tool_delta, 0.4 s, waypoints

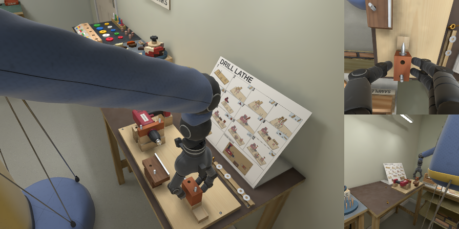R 62 650 442, 2 100 0, 88 -2 48, 46, tips 0 -35 177, 15 34 178, -15 34 178. Base. Camera 749, 0 63 78, 100 0 0

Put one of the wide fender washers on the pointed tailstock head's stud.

R500500480500500500501t500500500i500500500m500500500 B500500500
